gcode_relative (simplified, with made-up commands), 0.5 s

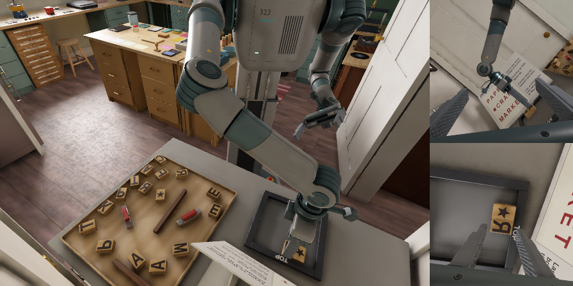R 674 5 896, 1 -1 -100, 90 -43 1, 56. L 360 130 1059, 83 -54 15, -32 -67 -67, 128. Base. Camera 968 -223 1530, -75 1 -66, 0 100 2

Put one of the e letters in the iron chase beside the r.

T1 G91 G1 X-62.8 Y-107.7 Z12.0
T2 G91 G1 X-0.1 Y-0.7 Z0.1
